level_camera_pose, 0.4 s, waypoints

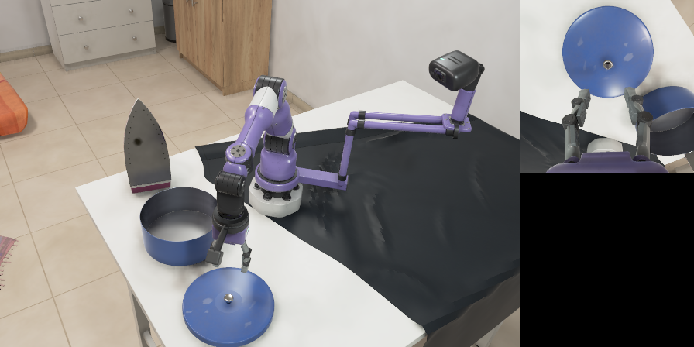R -31 723 639, 0 100 1, -98 0 21, 47. Camera 1716, 2 61 79, 100 -4 0
R492681410500600501402500521047

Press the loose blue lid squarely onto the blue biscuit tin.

R491695407500600500402500522046
